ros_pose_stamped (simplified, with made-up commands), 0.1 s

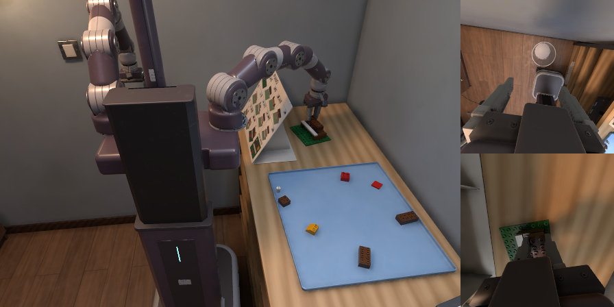R 444 -583 62, 10 4 -99, 31 -95 0, 31. L 477 225 197, 0 0 -100, 0 -100 0, 94. Base. Camera -866 -194 886, 79 0 -62, -3 -100 -4
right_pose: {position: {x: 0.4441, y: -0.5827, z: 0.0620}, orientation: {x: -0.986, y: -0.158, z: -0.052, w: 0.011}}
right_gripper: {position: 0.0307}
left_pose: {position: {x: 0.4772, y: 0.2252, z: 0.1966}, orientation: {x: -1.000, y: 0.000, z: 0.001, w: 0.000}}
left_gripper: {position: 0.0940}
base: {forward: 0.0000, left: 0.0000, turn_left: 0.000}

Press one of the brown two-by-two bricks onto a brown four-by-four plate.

right_pose: {position: {x: 0.4443, y: -0.5823, z: 0.0568}, orientation: {x: -0.986, y: -0.159, z: -0.052, w: 0.009}}
right_gripper: {position: 0.0004}
left_pose: {position: {x: 0.4772, y: 0.2251, z: 0.1965}, orientation: {x: -1.000, y: 0.000, z: 0.001, w: 0.000}}
